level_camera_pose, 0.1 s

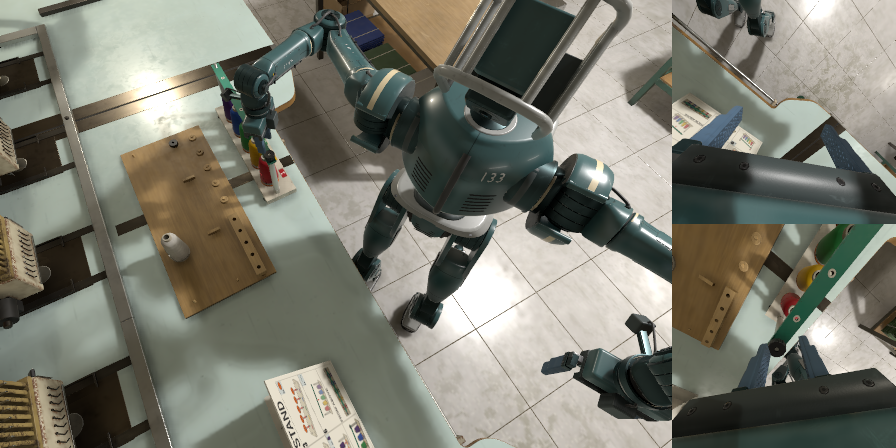R -173 820 669, 0 100 0, 21 0 98, 41. L 437 683 43, 0 100 0, 85 0 -53, 110. Base. Camera 1068, 2 89 46, 100 -3 0
R457705417500600500521500598041 L609671261500600500585500447110 B500500500

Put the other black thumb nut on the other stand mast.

B489479500
